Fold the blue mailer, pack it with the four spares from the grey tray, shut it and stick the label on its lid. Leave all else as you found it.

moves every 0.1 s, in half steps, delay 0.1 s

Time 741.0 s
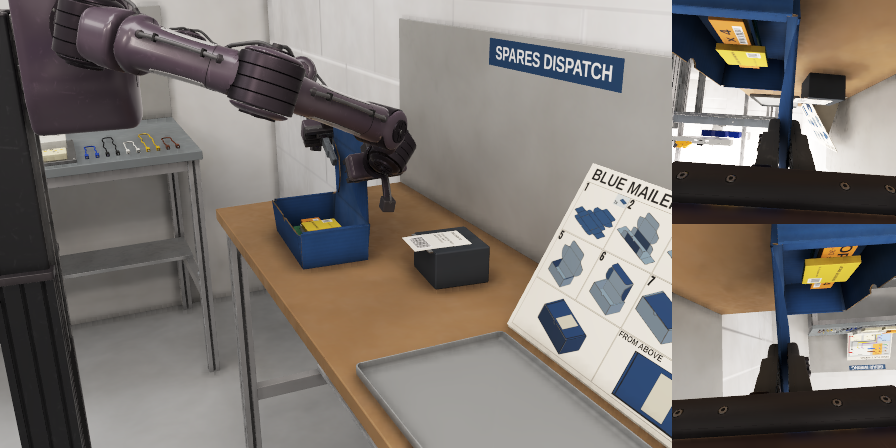C520 R508608619476547585405506470007e474541510 L498609653527547416596494528009e406551708

R457506486514502457500 L459506486512498455500
R461512488516502453500 L461510488512498453500
R465516489517502451500e475510466 L465514489513498451500
R467518489516502453500 L467514489513498451500
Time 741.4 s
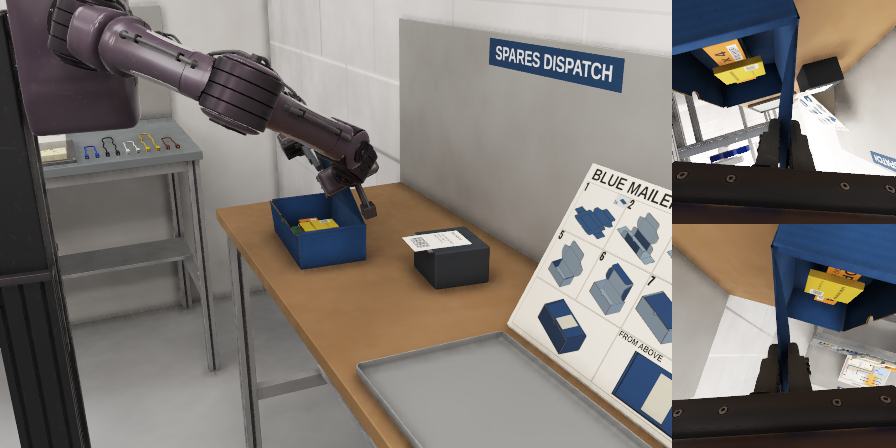C520 R499610616492544590413541473007e467542498 L489611651543544421588459526009e388553713

R471520491516502455500 L471516489512500455500
R475520492516502459500 L475518492510500457500
R481520492513502465500 L479516492510500463500
R484516495511502473514 L484514495507500472500
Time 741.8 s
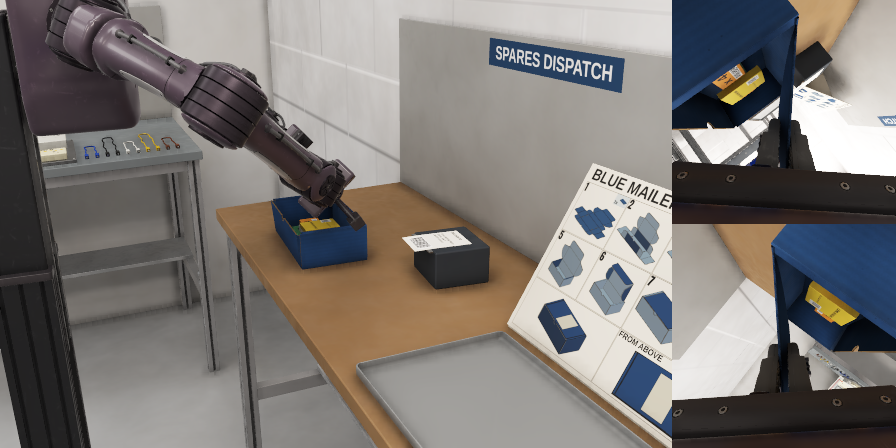C520 R493615614505535594431570478007e462545493 L483615649556535425569430520009e377553714

R492508497507502485513 L490506497501500484500
L496500498
hold
R500498498
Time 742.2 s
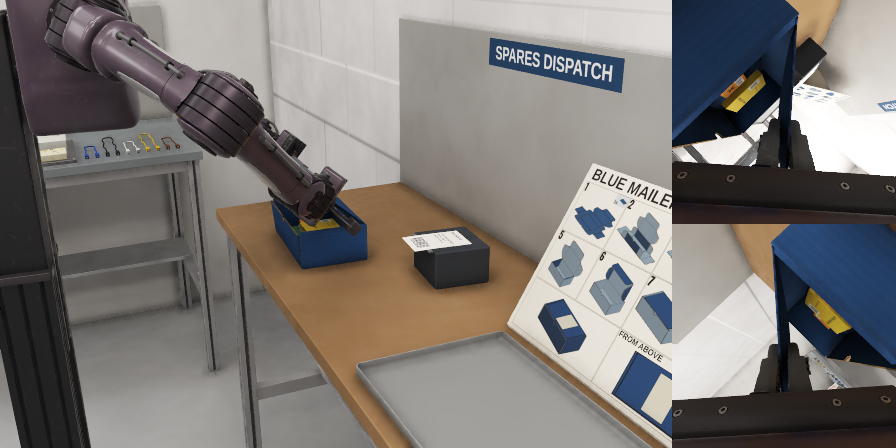C520 R492616614509531595439576480008e461548492 L482617649559531426562423517009e374554714

hold
hold
hold
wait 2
R498500496
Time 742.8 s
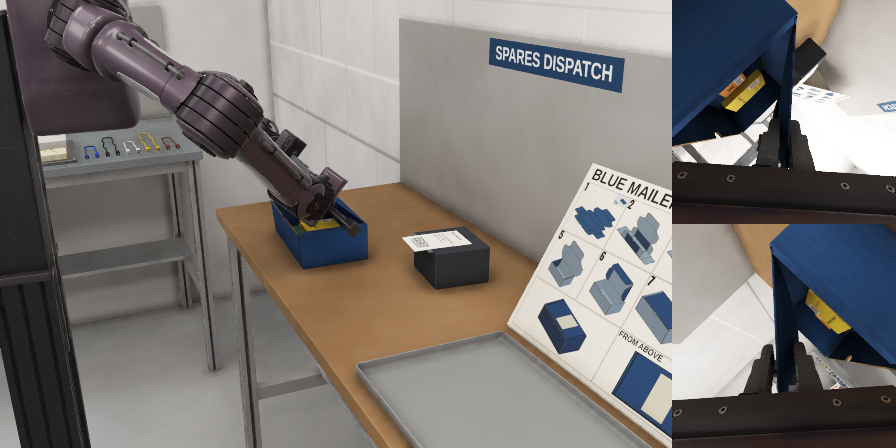C520 R492616614509530595438577482021e460548492 L482616649559532426562424517009e374554714

R498502484
R499504466
R505502446
R513496431498500502503
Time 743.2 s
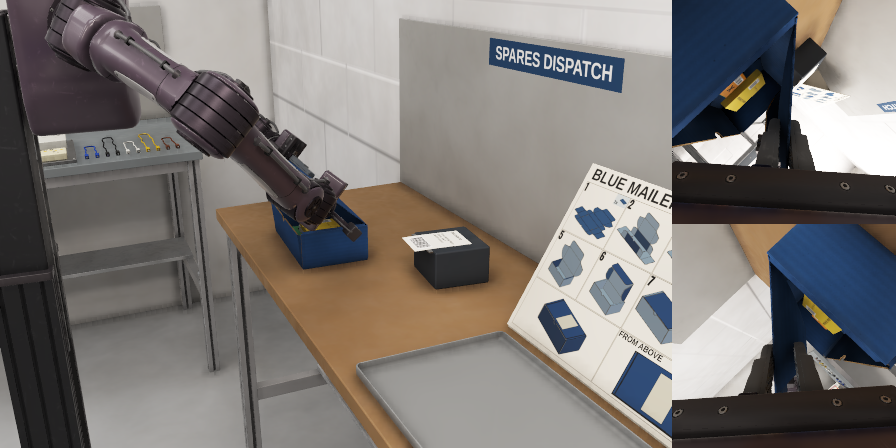C520 R492617609509530595438577482021e459548490 L482616648559531426562424518009e374554714

R517484431487506507500
R519470448475514514513
R518456482459522526500
R513446509447528533519e525442508
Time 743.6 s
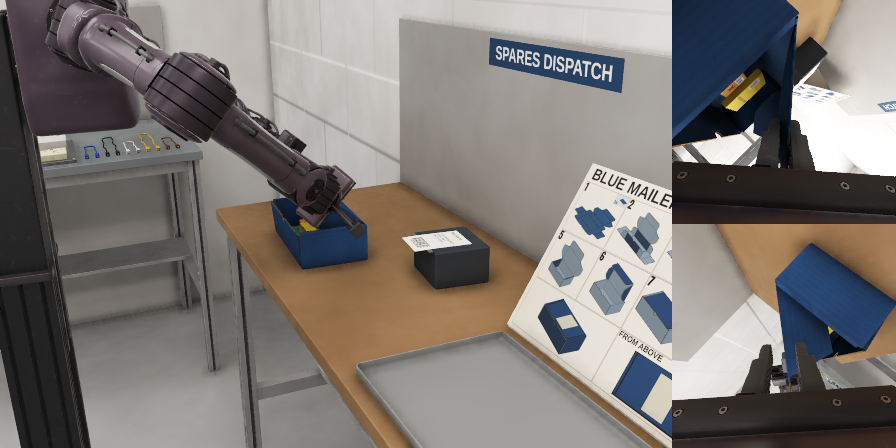C520 R497613596513544589430568477031e453540482 L482616648559531426562424518009e374554714

R510440519438532536500e554446541
R510440521437532534508e577450576
R503444528443528531500e589448605
R492452543456524524505e581452616
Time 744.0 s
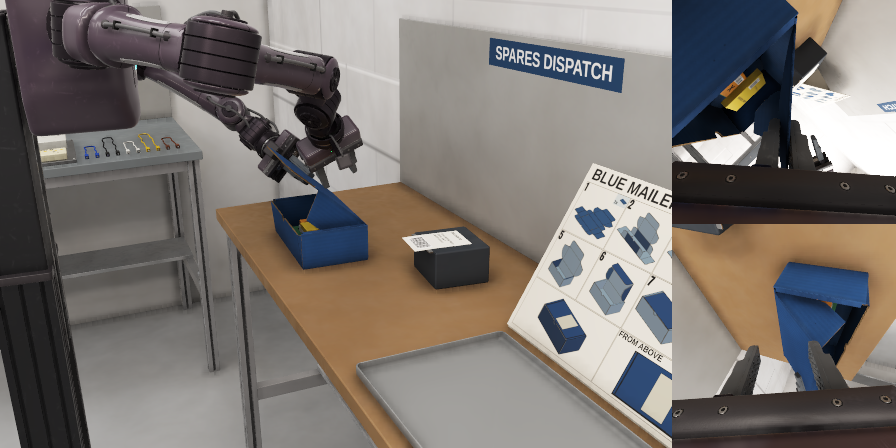C520 R499600600514580558411535472051e463528489 L482616648559531426562424518009e374554714

R468470567473514513500e560470612
R446484587487506505505e546488605
R437490597e535494600
R437492597500500500504e527496599
